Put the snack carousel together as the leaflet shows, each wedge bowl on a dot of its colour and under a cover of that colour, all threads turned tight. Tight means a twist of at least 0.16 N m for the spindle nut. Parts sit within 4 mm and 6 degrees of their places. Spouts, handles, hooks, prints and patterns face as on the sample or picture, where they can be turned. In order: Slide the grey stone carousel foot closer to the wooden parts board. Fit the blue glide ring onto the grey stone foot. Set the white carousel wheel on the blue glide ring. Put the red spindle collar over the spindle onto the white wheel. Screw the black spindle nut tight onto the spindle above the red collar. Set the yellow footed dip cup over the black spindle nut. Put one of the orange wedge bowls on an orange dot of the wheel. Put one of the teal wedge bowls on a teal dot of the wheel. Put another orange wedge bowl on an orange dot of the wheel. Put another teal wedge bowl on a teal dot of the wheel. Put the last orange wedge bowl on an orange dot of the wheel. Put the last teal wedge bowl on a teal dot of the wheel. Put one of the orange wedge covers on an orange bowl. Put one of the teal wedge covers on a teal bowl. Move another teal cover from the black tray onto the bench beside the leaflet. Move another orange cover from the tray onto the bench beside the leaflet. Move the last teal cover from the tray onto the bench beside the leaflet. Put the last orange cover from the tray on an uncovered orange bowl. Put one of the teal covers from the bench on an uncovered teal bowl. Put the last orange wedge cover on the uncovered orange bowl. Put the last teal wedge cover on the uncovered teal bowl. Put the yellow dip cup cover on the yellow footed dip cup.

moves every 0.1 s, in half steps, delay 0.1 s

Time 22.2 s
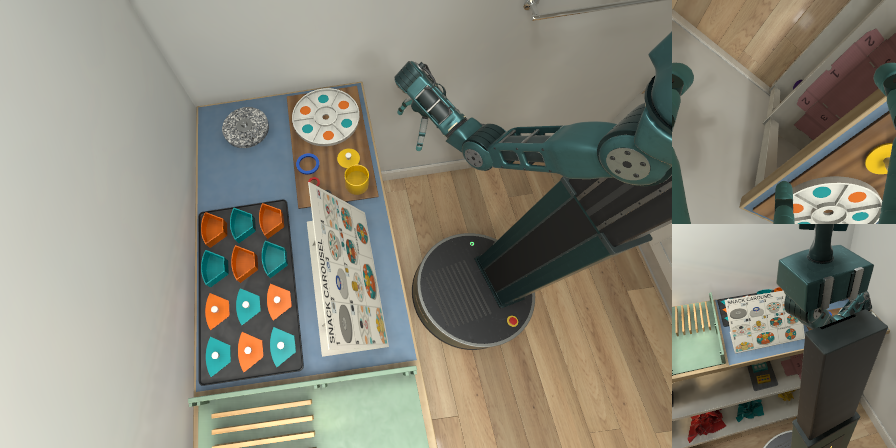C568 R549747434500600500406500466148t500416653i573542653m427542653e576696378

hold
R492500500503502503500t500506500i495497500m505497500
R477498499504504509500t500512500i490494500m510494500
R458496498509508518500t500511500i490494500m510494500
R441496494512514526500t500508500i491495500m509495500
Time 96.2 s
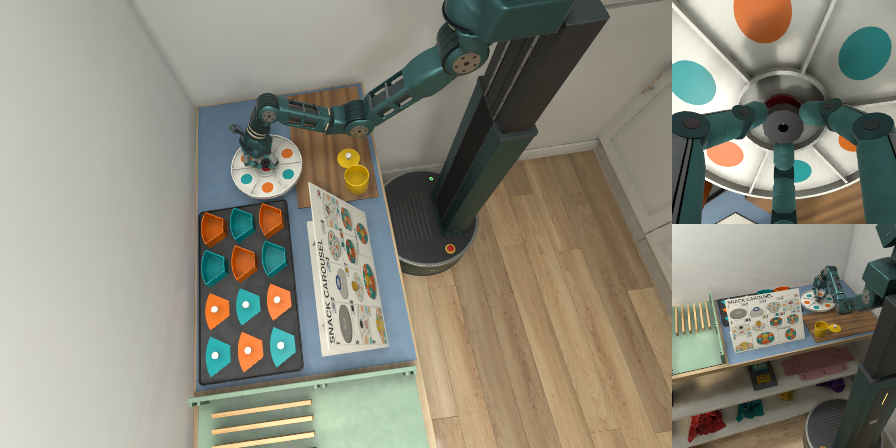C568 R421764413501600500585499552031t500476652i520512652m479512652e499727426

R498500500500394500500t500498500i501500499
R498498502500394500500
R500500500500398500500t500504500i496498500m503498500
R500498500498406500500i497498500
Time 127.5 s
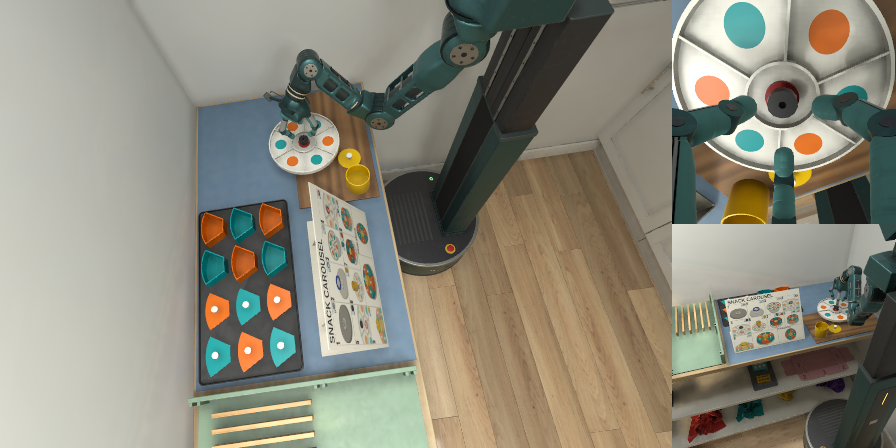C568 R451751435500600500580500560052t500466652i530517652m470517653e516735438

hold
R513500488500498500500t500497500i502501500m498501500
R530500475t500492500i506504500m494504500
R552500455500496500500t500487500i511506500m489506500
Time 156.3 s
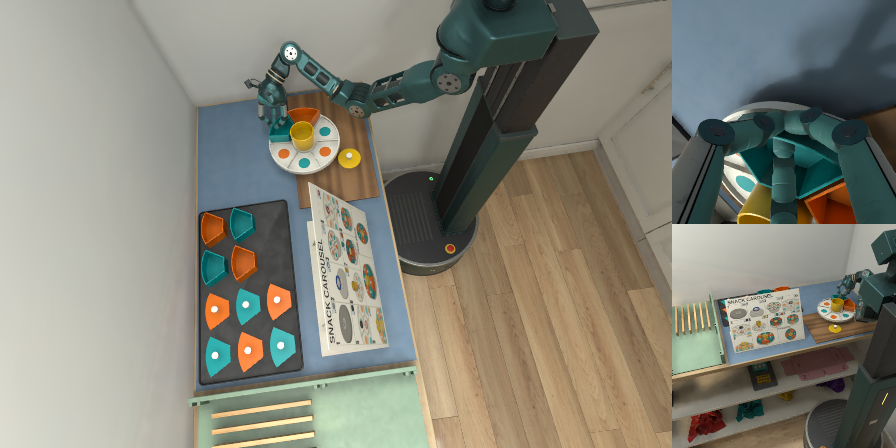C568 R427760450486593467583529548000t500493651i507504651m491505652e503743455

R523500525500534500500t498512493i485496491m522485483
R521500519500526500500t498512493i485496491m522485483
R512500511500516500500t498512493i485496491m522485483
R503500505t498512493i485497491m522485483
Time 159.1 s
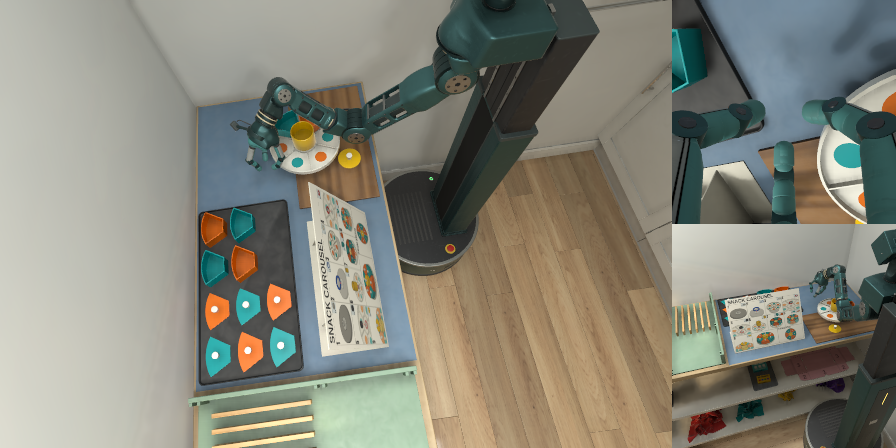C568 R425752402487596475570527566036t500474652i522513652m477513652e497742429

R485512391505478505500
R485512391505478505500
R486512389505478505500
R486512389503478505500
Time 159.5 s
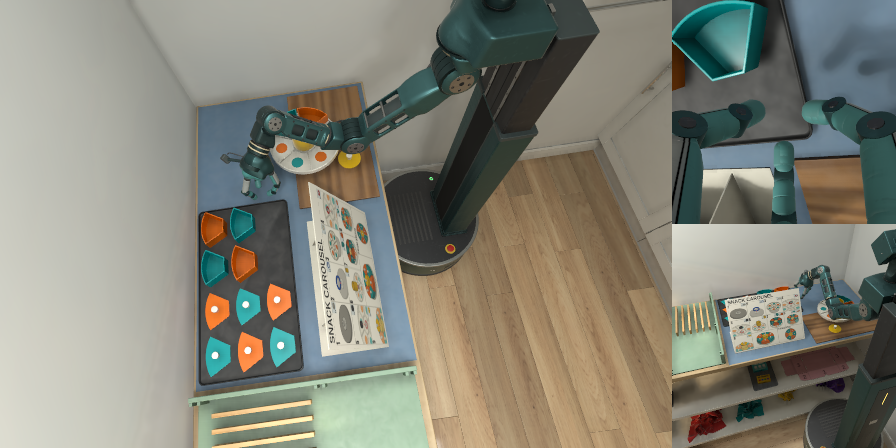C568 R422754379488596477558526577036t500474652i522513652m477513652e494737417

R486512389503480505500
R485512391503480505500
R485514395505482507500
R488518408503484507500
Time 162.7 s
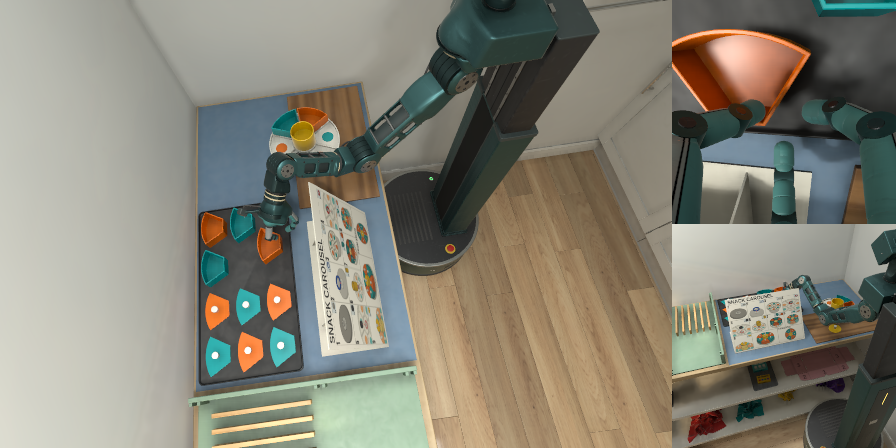C568 R435766354491599486536516592036t500473653i522513652m477513652e501740403

R448460465486502499500
R439476459482502498500t500503500i498499500m502499500
R442494462482502500500t500502499i498499499m503499499
R453508470485502501500t500507497i491495496m509495496
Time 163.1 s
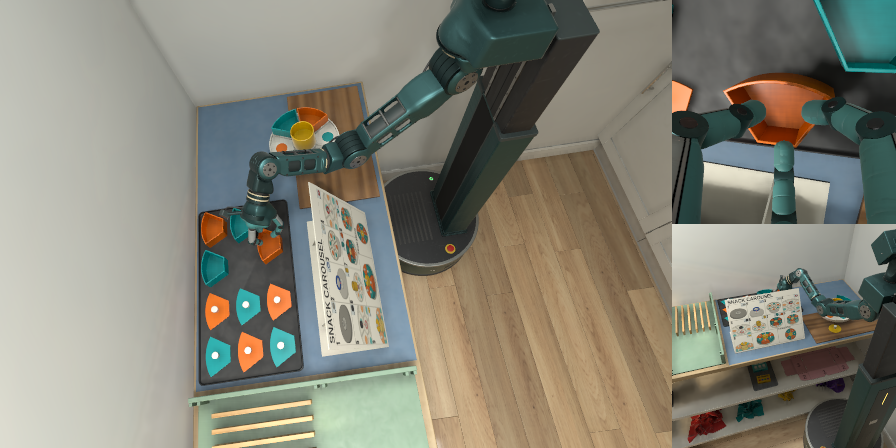C568 R424759346492597476537525589034t500475652i522512652m478513652e494730401

R473518482t500501500i500500501m500500501
R489516494496502501500t500505499i495497498m505497498
R498510498t500498502i502501502m498501502
Rt500502500i496498499m504498499
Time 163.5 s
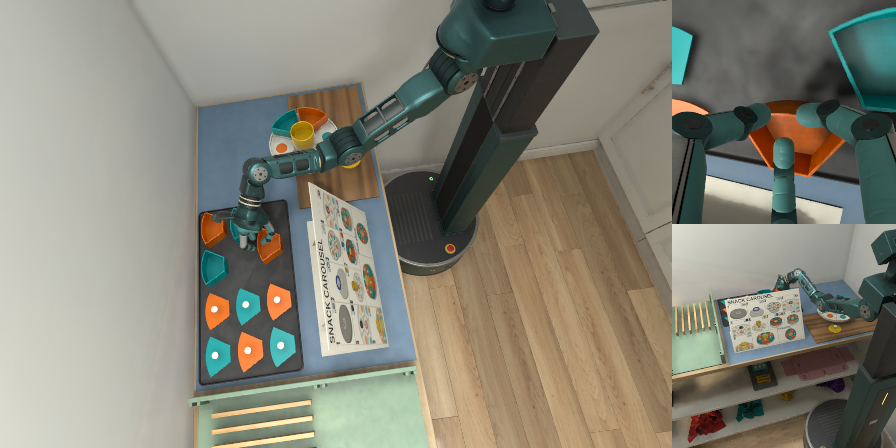C568 R420762342492595471538530588024t500480651i517510651m483510651e490724400

Rt500498501i503502502m498501502
Rm498501501
R500502500
R500510500
R500518500
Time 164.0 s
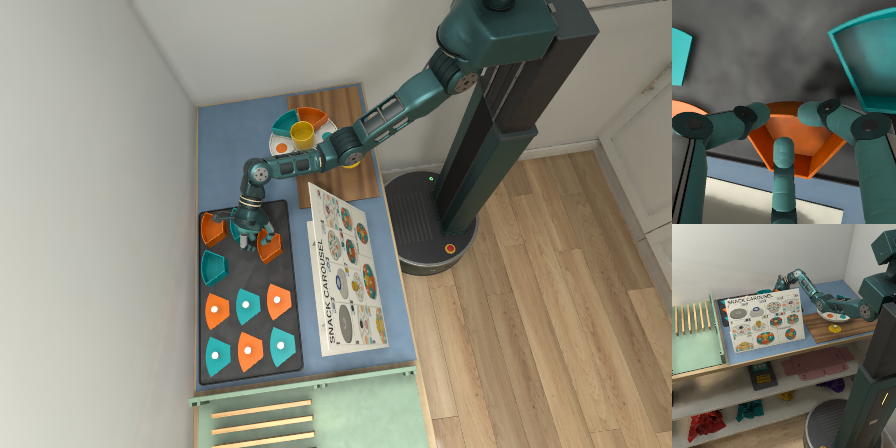C568 R420762342492595471538530587028t500478652i519511652m481511652e491724400

R500526502
R500528502500498500500t500502500i497498500m502499500
R500524500t500504500i495497500m504498500
R500516500t500505500m504498500
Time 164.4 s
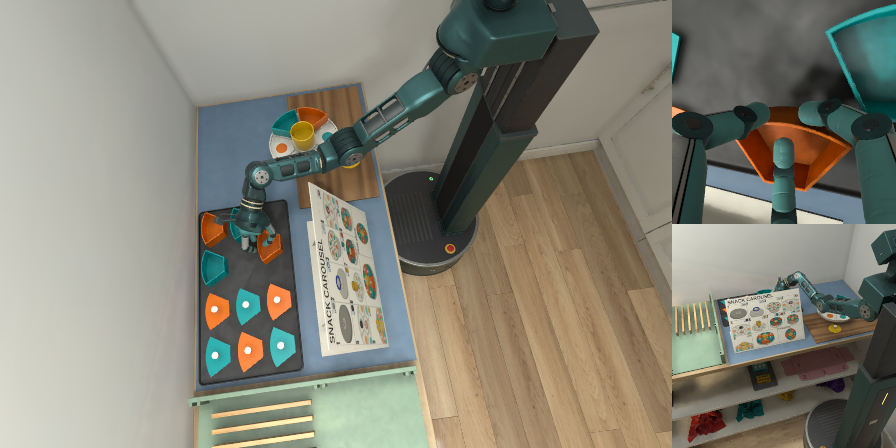C568 R419767343492595471538530588028t500478652i519511653m481511652e491725401

R500508500t500504500i495497500m504498500
Rt500504500i495497500m504498500
Rt500504500i495497500m504498500
Rt500504500i495497500m504497500
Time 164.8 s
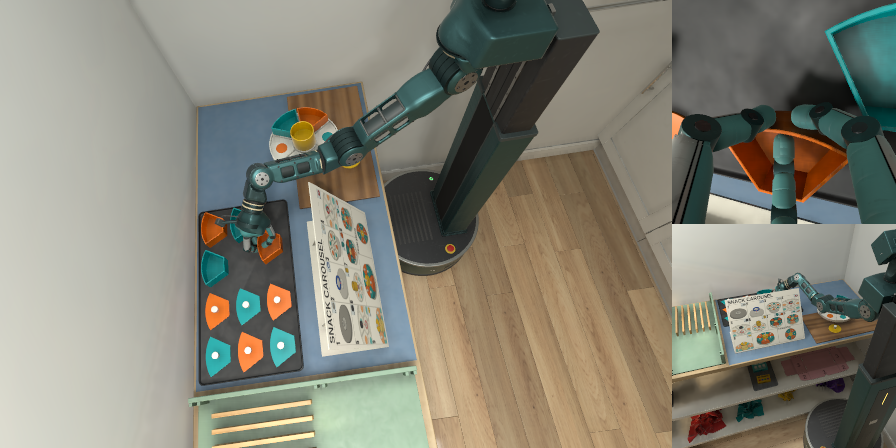C568 R419769343492595471537530588016t500484652i513508653m485508653e491726401

Rt500505500i495497499m505497500
Rt500505500i495497499m505497500
Rt500505500i495497500m505497500
Rt500502499i496498498m505497498
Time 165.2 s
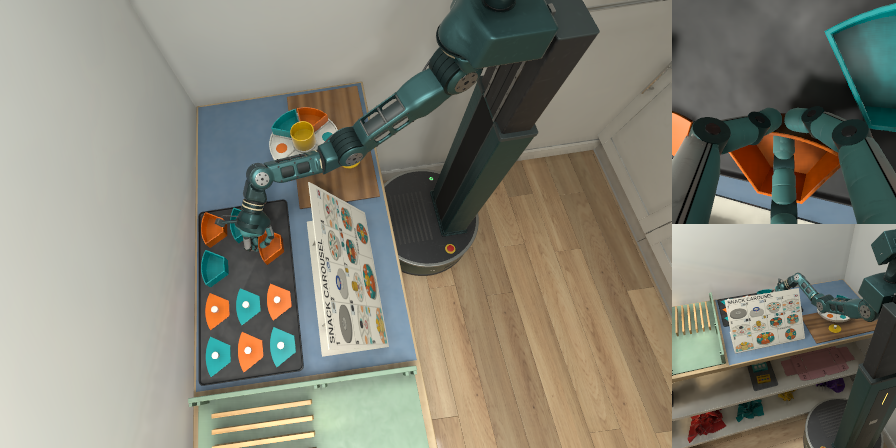C568 R419769343492595471537530588005t500489653i508505653m490506653e491726401

Rt500508495i488493492m512493492
Rt500513491i482490486m519489485
R500498500t500515491i481489485m521488484
R500484500t500513493i482490487
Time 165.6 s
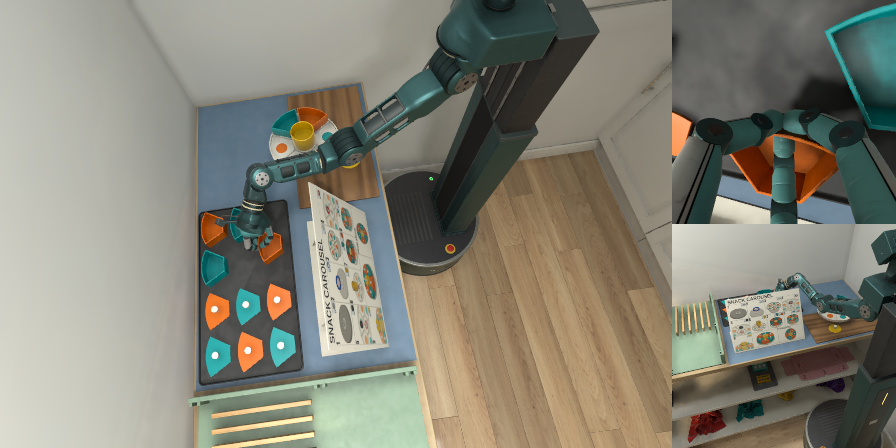C568 R419769343492595471537530588001t500491651i506503652m491505652e491725401

R501464504m520489487
R501442527502498498500t500512493
R499430553503496496500m520488486
R499440584505492497500
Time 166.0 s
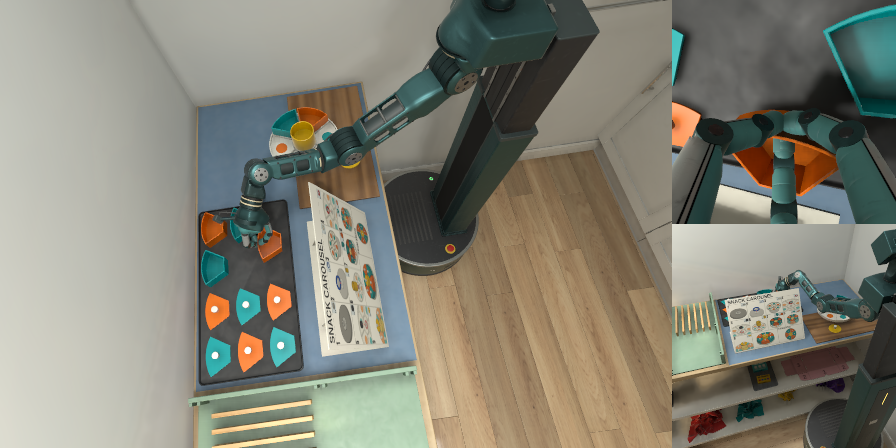C568 R420762344492596471537529588000t500492651i506503651m491505652e490725401

R501458604505490497500
R501474615505490495500
R501480616504492493500
R501482615504492493500
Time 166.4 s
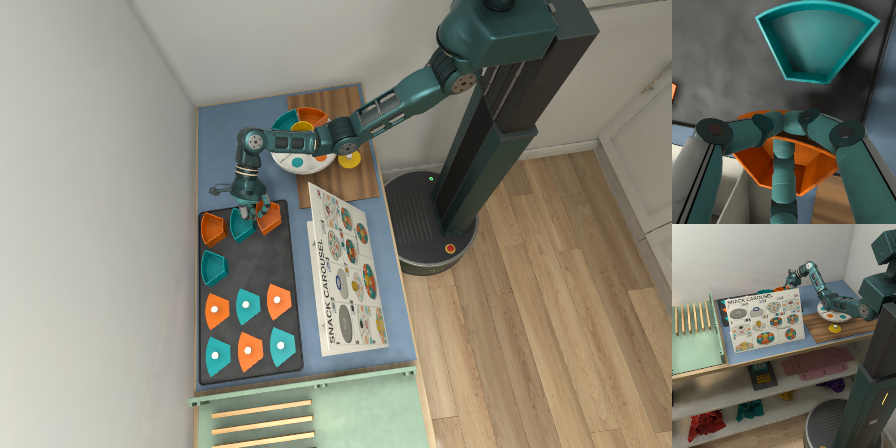C568 R420752364496596474532526591000t500492651i506503651m491505652e487725411

R501480615503492495500
R501480615503492495500
R501480615502494492500
R501480616500494492500i482491488m521488485
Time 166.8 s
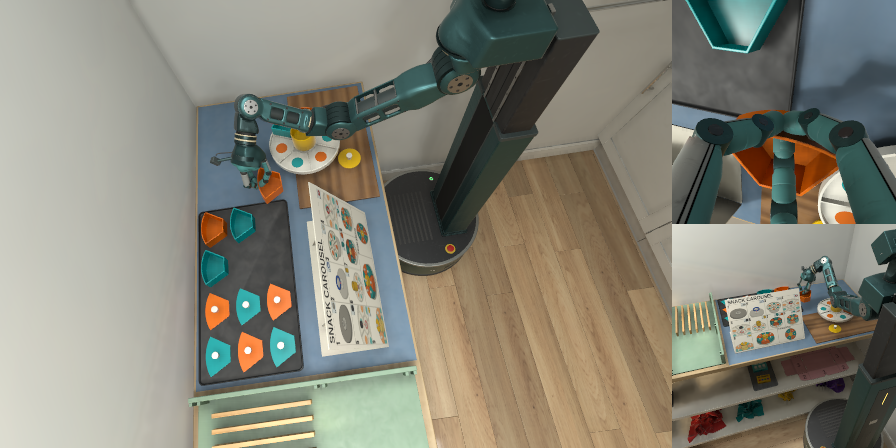C568 R420749388501597476528523593000t500492651i506503651m491505652e484724424

R501484616499494494500i482491488
R501490615499494494500i482491488
R502500611497496493500i482492488
R504524589497496495500i482492488
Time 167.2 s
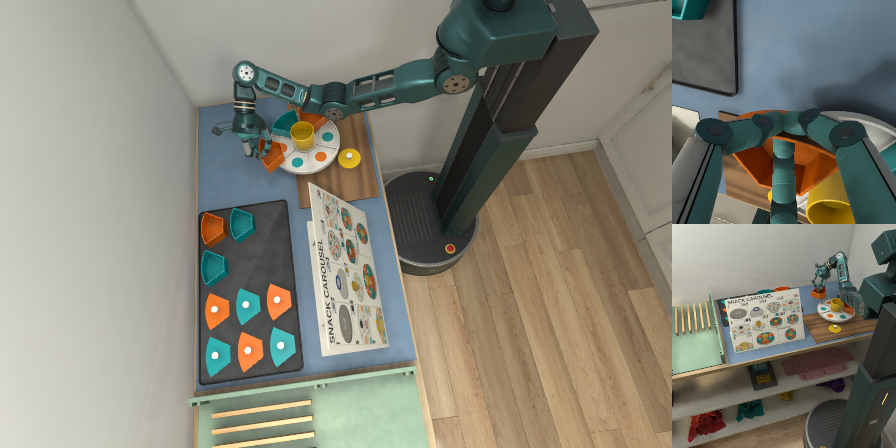C568 R420745413507597475525522594000t500492651i506503651m491505652e482719438

R506546562i482492488
R506546532500498498500i482492488
R502534511i482492488
R502518500i482492488
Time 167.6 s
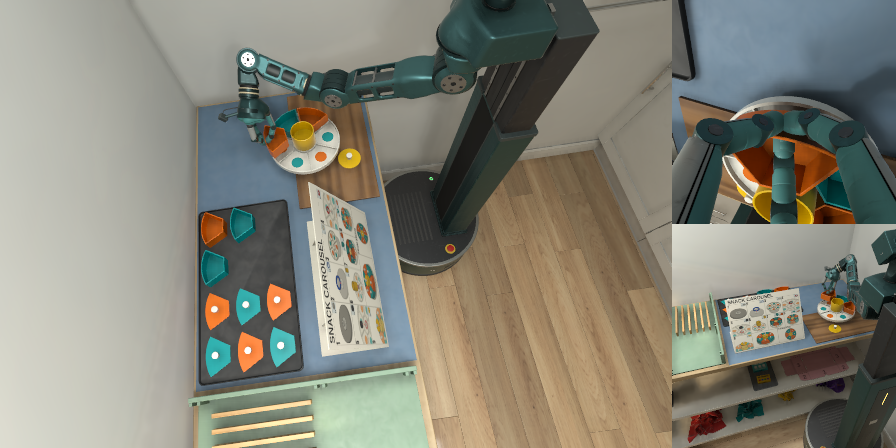C568 R421752427509596474524524594000t500492651i506503651m491505652e483718446

Ri482492488
Ri482492488m522488485
Rt499511494i482492488
Rt499511494i482492488
R502504502499504504500t499511494i482493488
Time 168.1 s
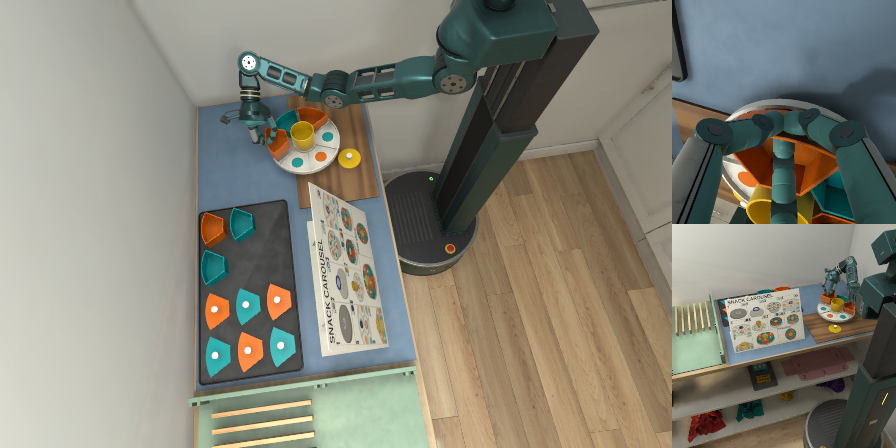C568 R422755427510596474524523594000t500492651i506503651m491505652e483719446

R507510506498508508500t499511494i482493488
R509512508496508509500t499511494i481493488
R509510506496506509500t499511494i481493488
R509506506499504506500t499511494i481493488
